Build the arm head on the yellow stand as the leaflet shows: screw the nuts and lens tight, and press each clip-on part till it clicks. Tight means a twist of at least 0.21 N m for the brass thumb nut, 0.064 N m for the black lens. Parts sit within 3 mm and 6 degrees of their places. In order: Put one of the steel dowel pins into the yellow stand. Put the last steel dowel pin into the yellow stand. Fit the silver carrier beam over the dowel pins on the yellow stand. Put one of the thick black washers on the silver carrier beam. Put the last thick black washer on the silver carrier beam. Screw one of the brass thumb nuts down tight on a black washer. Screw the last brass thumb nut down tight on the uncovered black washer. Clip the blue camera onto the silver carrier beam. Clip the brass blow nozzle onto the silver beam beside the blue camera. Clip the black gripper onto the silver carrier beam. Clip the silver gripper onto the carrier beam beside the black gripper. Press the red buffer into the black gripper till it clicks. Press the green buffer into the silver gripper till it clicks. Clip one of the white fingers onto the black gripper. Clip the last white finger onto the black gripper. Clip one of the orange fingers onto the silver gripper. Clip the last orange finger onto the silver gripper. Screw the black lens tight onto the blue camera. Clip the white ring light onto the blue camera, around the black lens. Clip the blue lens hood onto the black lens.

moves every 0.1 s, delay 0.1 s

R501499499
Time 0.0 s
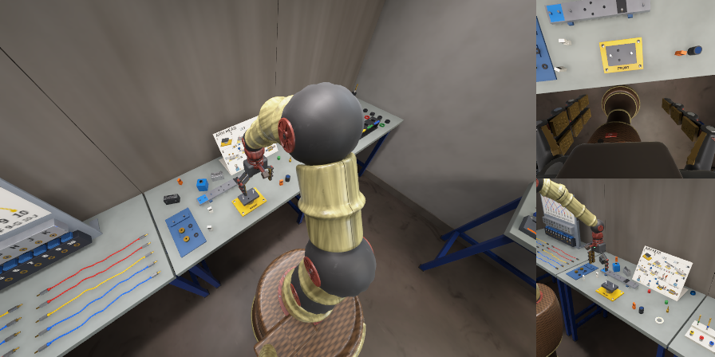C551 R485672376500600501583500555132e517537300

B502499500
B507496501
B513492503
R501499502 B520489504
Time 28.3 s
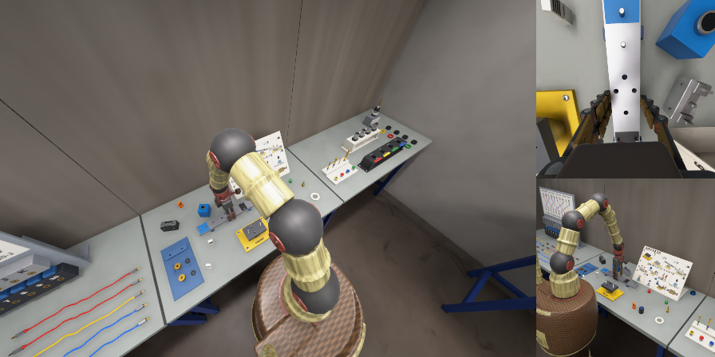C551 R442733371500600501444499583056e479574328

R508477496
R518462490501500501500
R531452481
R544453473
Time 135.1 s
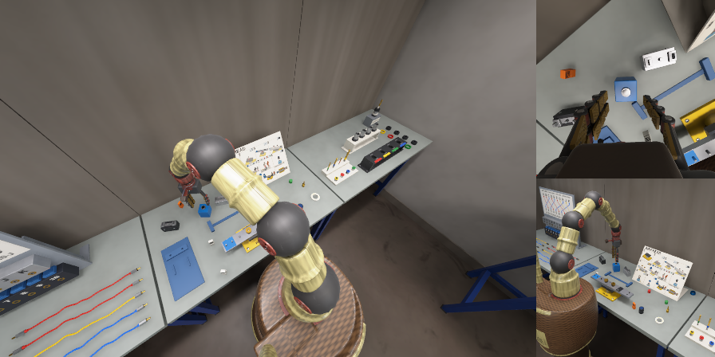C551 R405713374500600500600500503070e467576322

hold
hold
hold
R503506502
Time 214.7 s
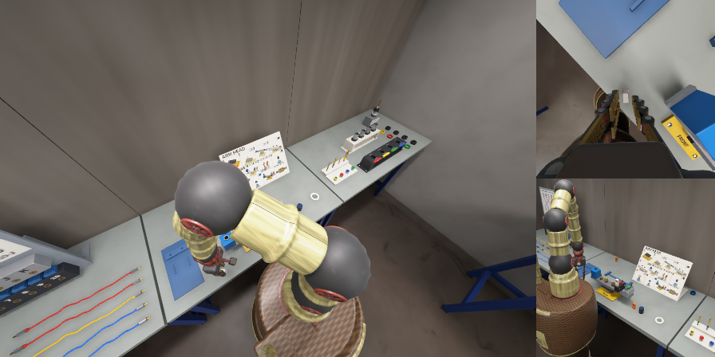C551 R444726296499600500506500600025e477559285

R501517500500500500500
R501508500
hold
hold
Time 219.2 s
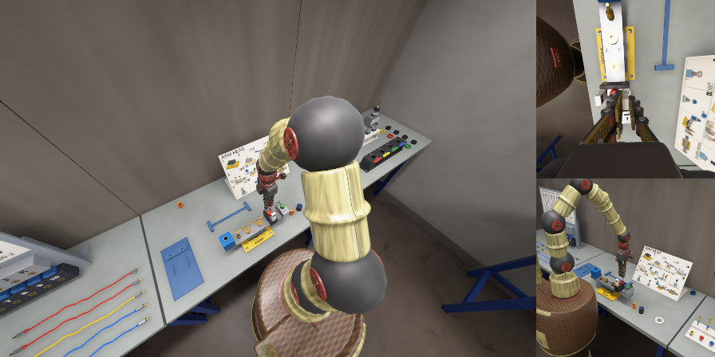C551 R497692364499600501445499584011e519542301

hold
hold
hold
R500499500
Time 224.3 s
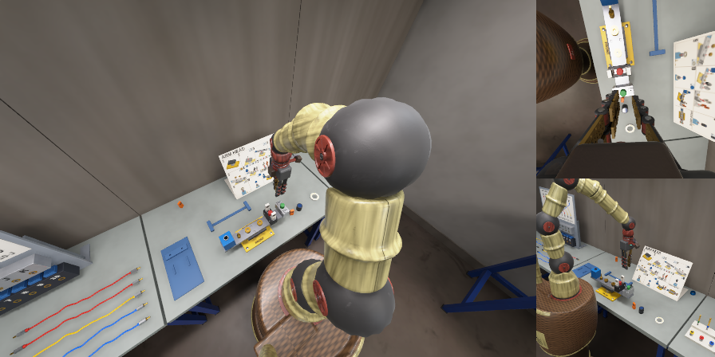C551 R514666370498600501458498591025e528534287

R551521515499514499500
R540535511500510499500
R525550506501506498500
R514560502501503498500
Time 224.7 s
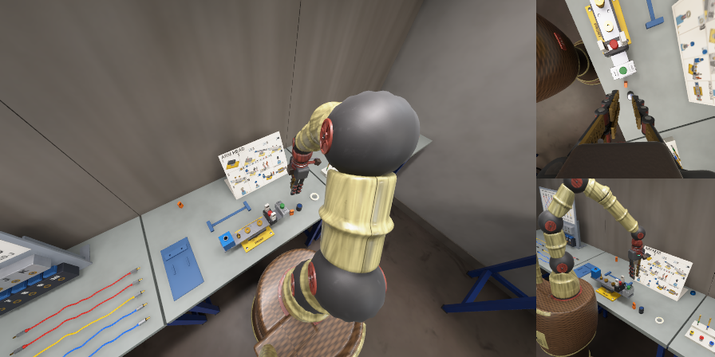C551 R530677374498600500472499596025e530537295

R506565499
R502566499
R500562498
R500555498
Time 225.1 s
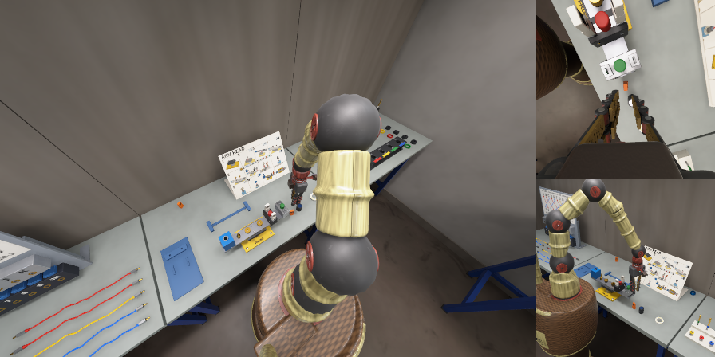C551 R533704375500600500474500597025e531547314

R500541498
R500527497
R500512498
hold
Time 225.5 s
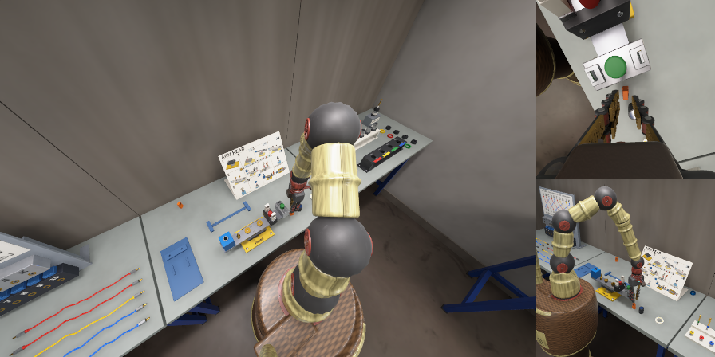C551 R533720374500600500474500597025e532557326

hold
hold
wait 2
R499499499
hold
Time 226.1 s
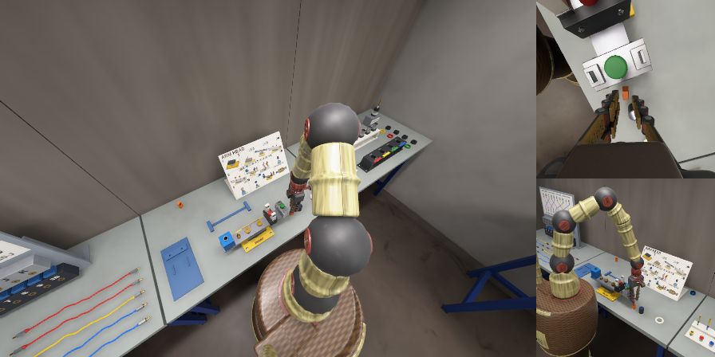C551 R532720375500600501474499597025e532558327

hold
hold
R500505498
R500513498
R500520498
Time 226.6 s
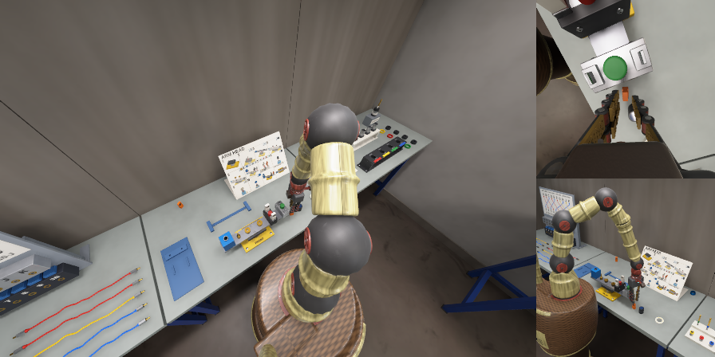C551 R532723375500600501474499597025e532560329

R500521499
R500516499
R500509499
R500504498
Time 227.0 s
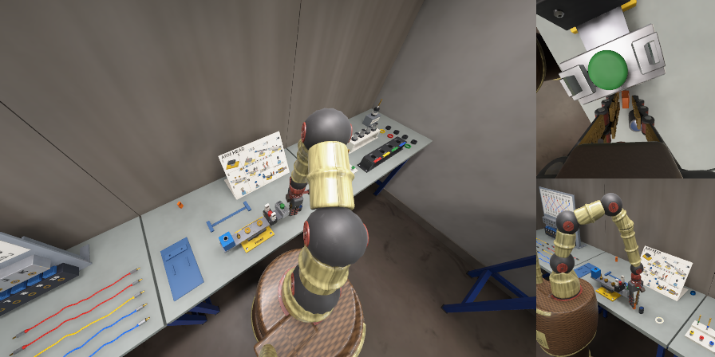C551 R533731375500600500474500597025e532565334

hold
hold
R500498499500500500475
hold
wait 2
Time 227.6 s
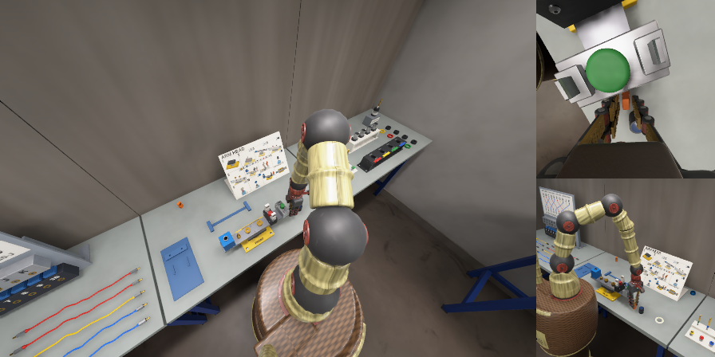C551 R533731375500600501474499597025e532566334

hold
hold
hold
hold
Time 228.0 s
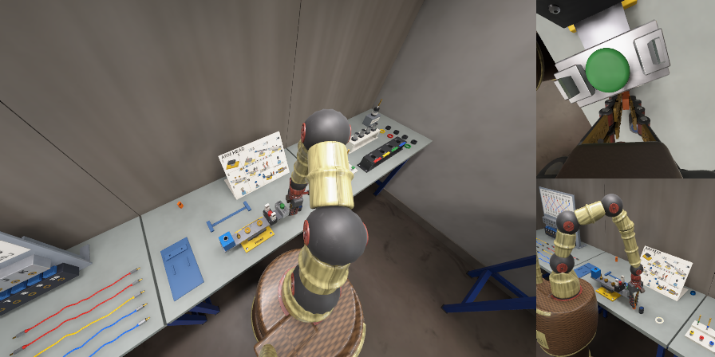C551 R533731375500600501474499597012e532566334

hold
hold
hold
hold
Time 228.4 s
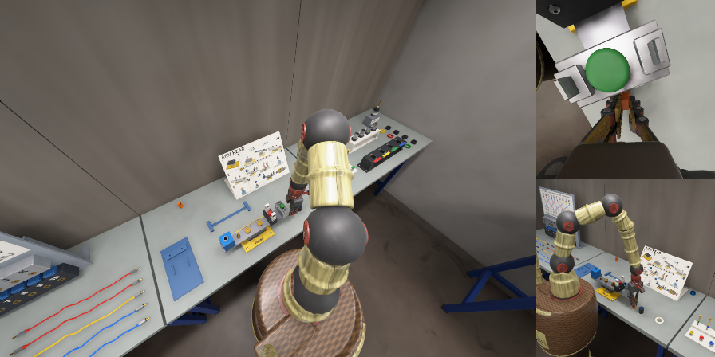C551 R533731375500600501474499597011e532566334

hold
hold
hold
R500497499
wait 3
R499489498
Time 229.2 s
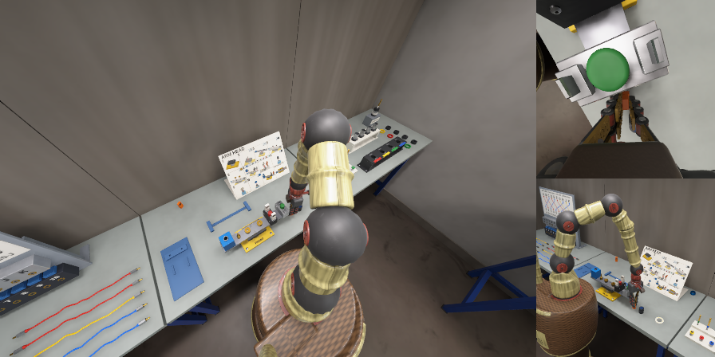C551 R533731375500600501474499597011e532566334

R499477498
R500463499
R500453498
R499442498500499500500
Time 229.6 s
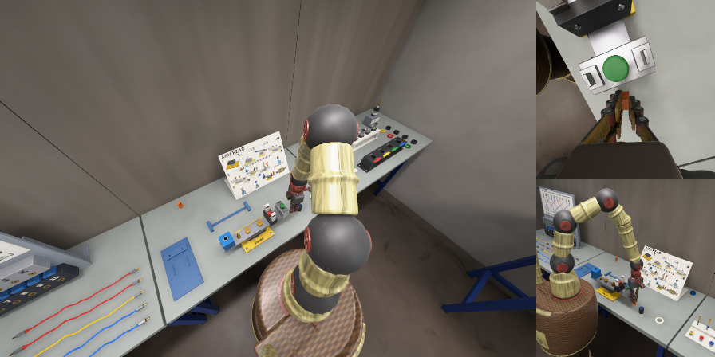C551 R533718374500600501474499597011e532556324

R497435496500498500500
R492438491499495500500
R486447485498490500500
R478466478498482500500
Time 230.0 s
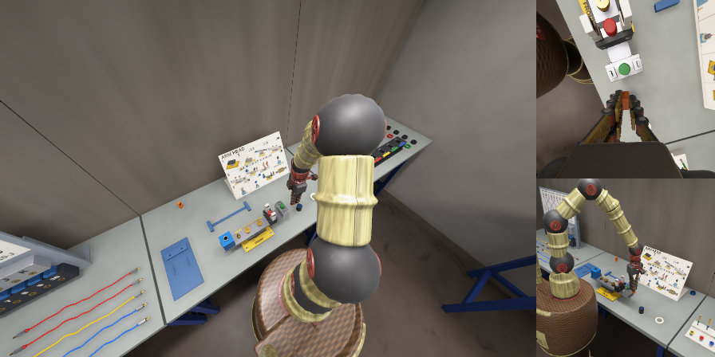C551 R530695372500600502469498595011e530545310

R474484474499478501500
R479501477499483501500
R487508486499490501500
R495507494
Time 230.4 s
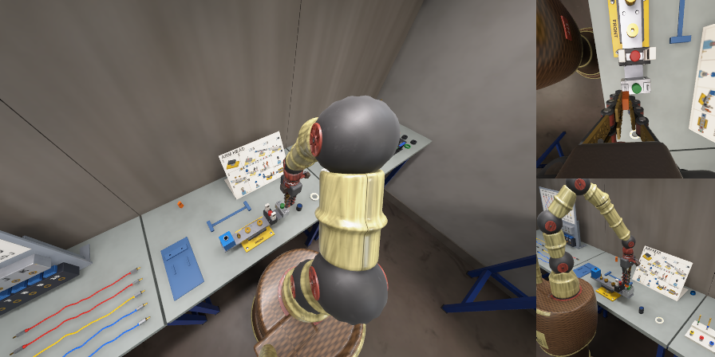C551 R521691364500600501445499584011e528540299

R499502497
R501499498
hold
hold
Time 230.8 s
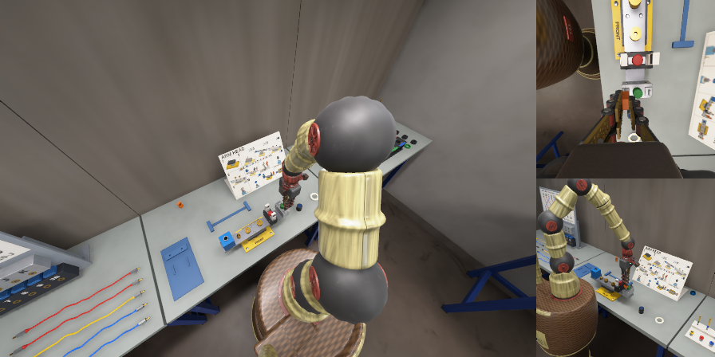C551 R521692362499600500445500583011e527540299

hold
R500500500
R500502500
R500503499
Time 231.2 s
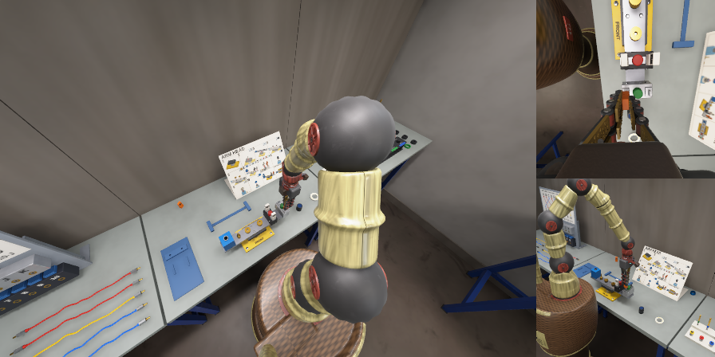C551 R521693363499600500445500583011e527541300

R500503499
R501503499
R501504499
R500504499
